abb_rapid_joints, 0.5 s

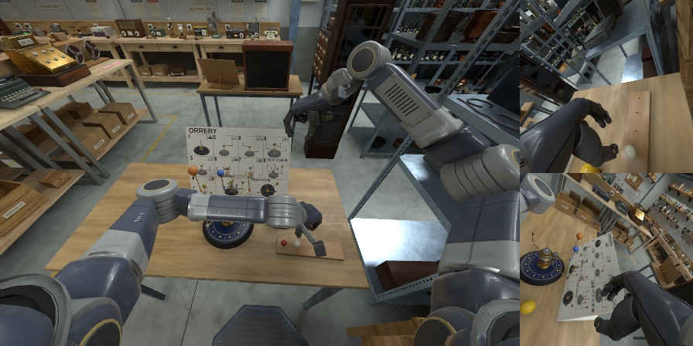R joints 31 95 -67 66 102 -80 -26, 582 -100 1172, 0 0 -100, 45 89 0, 38, tips 15 20 124, 24 73 125, 6 73 125, -10 40 66, -21 39 60. L joints 7 66 -91 100 40 -65 45, 378 -135 938, 1 0 -100, -60 80 -1, 37, tips 15 -21 124, 24 -72 125, 7 -73 125, -9 -40 66, -22 -39 60. Torso joints 622. Base. Camera 115 3 1483, 69 3 -73, 4 -100 0
T_ROB_R: MoveAbsJ [31.3,95.3,-67.0,66.4,101.9,-79.8,-26.0], vmax, fine, tool0;
T_ROB_R: g_MoveTo 37.7;
T_ROB_R: Set_thumb [14.8,20.1,124.3];
T_ROB_R: Set_index [23.8,72.8,125.4];
T_ROB_R: Set_middle [5.8,72.8,125.2];
T_ROB_R: Set_ring [-10.0,40.0,66.3];
T_ROB_R: Set_little [-21.1,38.7,59.7];
T_ROB_L: MoveAbsJ [6.9,66.2,-91.2,100.4,40.3,-65.4,45.3], vmax, fine, tool0;
T_ROB_L: g_MoveTo 36.7;
T_ROB_L: Set_thumb [14.8,-20.9,124.4];
T_ROB_L: Set_index [23.6,-72.5,125.2];
T_ROB_L: Set_middle [6.5,-72.6,125.4];
T_ROB_L: Set_ring [-9.5,-40.3,65.9];
T_ROB_L: Set_little [-21.6,-39.3,59.7];
Set_torso [621.7];
Set_base [0.0,0.0,0.0];

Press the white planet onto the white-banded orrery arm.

T_ROB_R: MoveAbsJ [31.3,95.3,-67.0,66.3,101.9,-79.8,-26.0], vmax, fine, tool0;
T_ROB_R: Set_thumb [14.9,19.3,124.3];
T_ROB_R: Set_index [23.8,72.8,125.3];
T_ROB_R: Set_middle [5.8,72.7,125.2];
T_ROB_R: Set_ring [-10.0,40.0,66.2];
T_ROB_R: Set_little [-20.7,38.6,59.7];
T_ROB_L: MoveAbsJ [11.2,63.7,-94.9,106.5,36.9,-66.2,47.4], vmax, fine, tool0;
T_ROB_L: g_MoveTo 36.5;
T_ROB_L: Set_thumb [14.9,-21.6,124.2];
T_ROB_L: Set_index [23.3,-72.3,125.7];
T_ROB_L: Set_middle [6.4,-72.6,125.0];
T_ROB_L: Set_ring [-9.5,-39.6,65.3];
T_ROB_L: Set_little [-21.5,-39.4,59.7];
Set_base [-0.1,0.0,0.0];
